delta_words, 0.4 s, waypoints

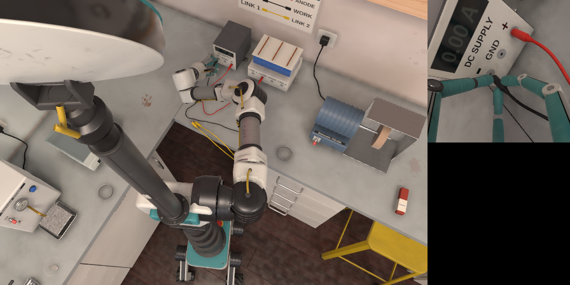R -107 1334 974, 41 60 69, -31 80 -51, 12, tips 0 -15 200, 9 5 203, -10 5 203. Base. Camera 2282, -8 92 38, 100 8 0

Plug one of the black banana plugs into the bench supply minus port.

R right 4 up 2 away 7 close 1t500499499i480498493m519497494 B500500500
